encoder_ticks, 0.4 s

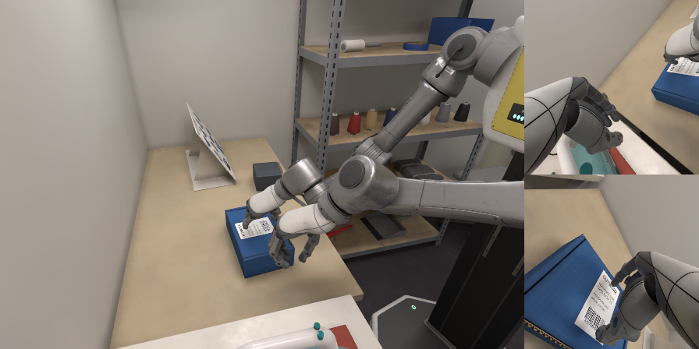R joints 16 23 -19 91 -11 -78 25, 627 -392 108, -10 -41 -91, 99 -16 -3, 49, tips 11 6 134, 17 95 135, 7 47 80, -11 43 71. L joints 82 22 -97 87 46 -44 70, 677 -130 234, 0 0 -100, -81 59 0, 17, tips 16 -34 134, 25 -67 135, 7 -67 135, -11 -67 131. Torso joints 895. Base. Camera 942 231 700, -40 -76 -51, -89 46 0
2228,2306,1831,3088,1925,1156,2331,49,11,6,134,17,95,135,7,47,80,-11,43,71,2985,2295,940,3035,2570,1544,2847,17,16,-34,134,25,-67,135,7,-67,135,-11,-67,131,895,0,0,2048

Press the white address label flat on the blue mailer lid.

2228,2305,1810,3041,1904,1214,2367,49,11,6,134,16,96,135,7,47,80,-11,44,71,2985,2294,940,3034,2570,1545,2847,16,16,-34,134,25,-68,135,7,-68,135,-12,-68,131,895,0,0,2048
